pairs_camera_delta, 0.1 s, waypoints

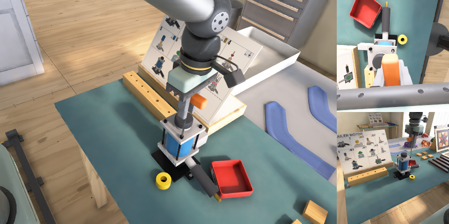R 42 -5 545, -9 70 71, -68 47 -56, 19. Camera 1474, 9 -70 -71

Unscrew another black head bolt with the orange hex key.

position x=-1 y=+3 z=+2 rotation rx=-0.1 ry=+0.5 rz=+0.5 grip=-19
